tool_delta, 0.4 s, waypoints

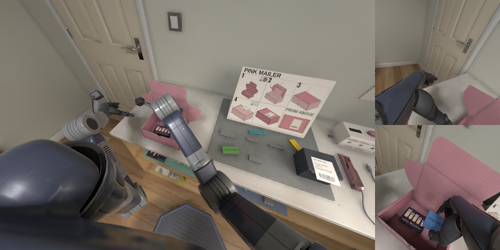R -91 460 409, -17 99 4, 22 0 98, 26, tips 15 18 124, 15 73 126, 6 45 63, -10 43 56, -22 42 51. L -307 415 443, 47 62 63, 80 0 -60, 96, tips 15 12 123, 21 -106 124, 4 -106 125, -13 -107 122, -28 -104 102. Base. Head 22 50. Camera 587, 0 77 64, 100 0 0

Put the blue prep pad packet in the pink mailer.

R545515553499500505485t500512498i501488498m500500500r500500500l501499501 L500500500
